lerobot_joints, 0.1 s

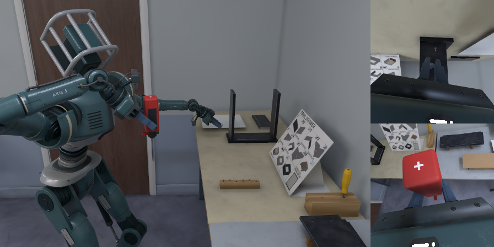R joints 154 66 -122 124 109 -57 22, 428 -191 459, 58 42 -70, 58 -81 0, 42. L joints -17 59 25 72 -121 37 166, 419 730 103, 67 37 -64, -32 93 19, 12. Torso joints 402. Base. Camera 860 -1047 829, -32 87 -36, 94 34 -1
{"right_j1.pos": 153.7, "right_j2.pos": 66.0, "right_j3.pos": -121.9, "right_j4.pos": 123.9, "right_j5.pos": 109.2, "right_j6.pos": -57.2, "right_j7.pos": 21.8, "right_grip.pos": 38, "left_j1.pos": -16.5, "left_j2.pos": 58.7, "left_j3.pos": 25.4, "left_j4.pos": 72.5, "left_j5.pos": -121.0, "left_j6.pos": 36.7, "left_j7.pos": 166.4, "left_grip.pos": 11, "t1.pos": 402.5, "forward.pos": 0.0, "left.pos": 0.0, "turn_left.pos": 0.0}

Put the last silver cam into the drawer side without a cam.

{"right_j1.pos": 153.7, "right_j2.pos": 66.1, "right_j3.pos": -121.8, "right_j4.pos": 123.9, "right_j5.pos": 109.2, "right_j6.pos": -57.2, "right_j7.pos": 21.7, "right_grip.pos": 29, "left_j1.pos": -6.6, "left_j2.pos": 54.1, "left_j3.pos": 24.2, "left_j4.pos": 64.9, "left_j5.pos": -123.3, "left_j6.pos": 36.9, "left_j7.pos": 159.2, "left_grip.pos": 0, "t1.pos": 401.8, "forward.pos": 0.0, "left.pos": 0.1, "turn_left.pos": 0.0}
